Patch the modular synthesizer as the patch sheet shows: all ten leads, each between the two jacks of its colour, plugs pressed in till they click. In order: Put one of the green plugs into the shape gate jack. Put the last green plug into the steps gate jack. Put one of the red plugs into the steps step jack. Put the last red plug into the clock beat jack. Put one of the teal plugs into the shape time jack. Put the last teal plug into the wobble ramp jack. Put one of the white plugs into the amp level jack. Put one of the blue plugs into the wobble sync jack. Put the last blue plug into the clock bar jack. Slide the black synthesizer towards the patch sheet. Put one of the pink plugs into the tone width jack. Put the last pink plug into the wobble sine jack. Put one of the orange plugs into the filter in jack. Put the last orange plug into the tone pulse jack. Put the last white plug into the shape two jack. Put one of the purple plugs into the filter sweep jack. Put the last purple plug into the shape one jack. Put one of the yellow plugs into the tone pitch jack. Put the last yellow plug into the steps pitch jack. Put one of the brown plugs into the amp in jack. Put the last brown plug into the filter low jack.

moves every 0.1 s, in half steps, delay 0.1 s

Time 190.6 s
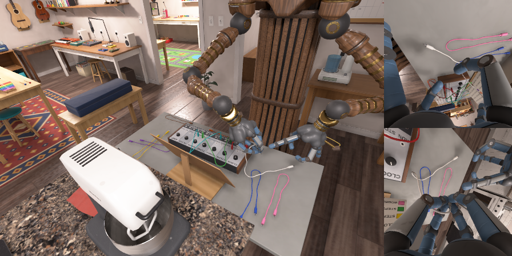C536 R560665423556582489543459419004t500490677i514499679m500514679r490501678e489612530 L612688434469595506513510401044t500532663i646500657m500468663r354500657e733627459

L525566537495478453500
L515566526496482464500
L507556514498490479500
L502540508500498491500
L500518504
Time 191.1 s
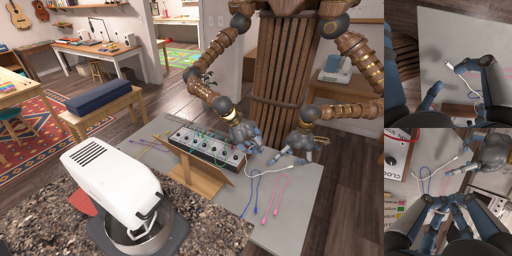C536 R560665422556582489543459419004t500490677i514500679m500514679r490501678e489612530 L619705440500600500531500405044t500532663i646500657m500468663r354500657e722632454

L499504503
hold
hold
L500522504498504501500t500499500m500503500
L502546504498506501500t500497500m500505500
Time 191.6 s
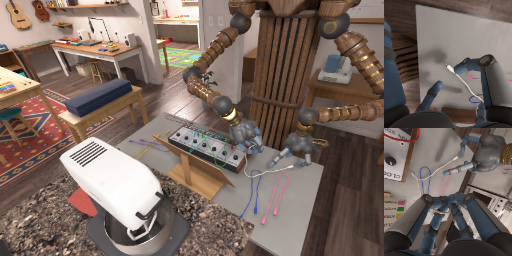C536 R560665423556582489543459419004t500490677i514500679m500514679r490501678e489612530 L619709440500600500529500404044t500532663i646500657m500469663r354500657e722632454

R499498503 L503554501500504500500m500505500e494514510
L501550502t500495500m500505500
Ri459505467m502458466 L499534503498502501500t500495500m500505500
L500516504t500495500m500505500
L500504504500500500500t500495500m500505500
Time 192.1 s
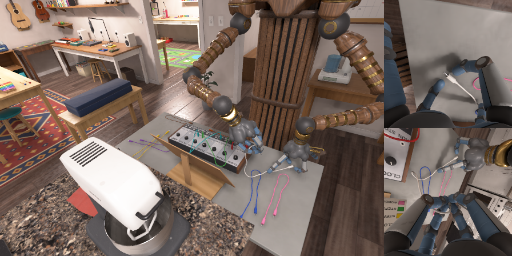C536 R560665422556582489543459419004t500490677i514500679m500514679r490501678e489612530 L619720440500600500527500404029t500525663i646500657m500476663r354500657e721635456

Lt500495500m500505500
Lt500495500m500505500
Lt500495500m500506500
Lt500495500m500506499
Lt500495500m500506499
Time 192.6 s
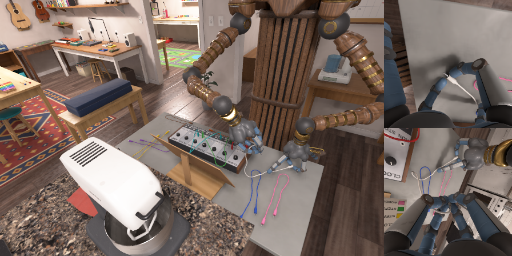C536 R560665422556582489543459419004t500490677i514500679m500514679r490501678e489612530 L619720440500600500527500404014t500517663i646500657m500484663r354500657e721635456

Lt500495500m500506500
Rt501523484i459506466m503458465 Lt500495500m500505500
Lt500495500m500502500
Lt500498498i499500501m500504497r501500501
R498498505t501524483i458506465m503457464r538500469 Lt500496497i496500504m500507495r504500504
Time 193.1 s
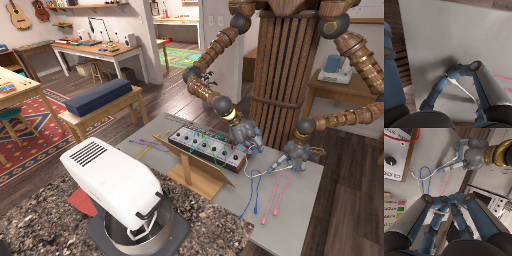C536 R560665423556582489543459419004t500490677i514500679m500514679r490501678e489612530 L619720440500600500527500404005t500512664i646500657m500487664r354500657e721635456

R490496512498498501500i457506464m503456463r539500468 L499490503i495500504r505500504
R478490522496494504500t501525482i456506463m503455462r540500467 L499474503i494500505r504500503
R457482544493486508500t501526481i455506461m503454460r541500465 L495454503499502503500
R437476562490480512500i454506460m503454459r542500464e459484547 L487438504501504506500t500495497i497500502m500508495r503500502e504492494
R425472573488476512500t501529479i452505457m502451456r544500461e453478559 L469432509502506513500t500494496i497500502m500509494r503500503
